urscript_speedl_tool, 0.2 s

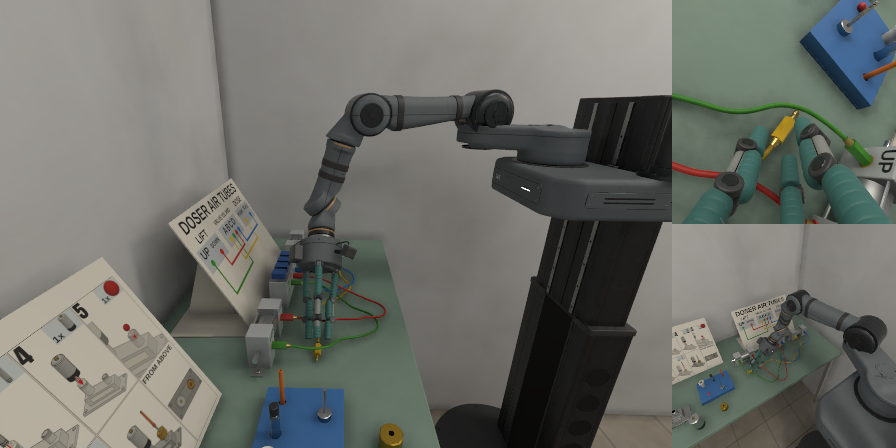R -34 444 568, -1 73 -68, -3 -68 -73, 30. Base. Camera 477, 0 34 94, 100 -1 0

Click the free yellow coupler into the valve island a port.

speedl(in_tool([-0.002, -0.025, 0.047, 0.00, 0.00, 0.00]), a=5)
rq_move(213)
set_base([0.000, 0.000, 0.00])
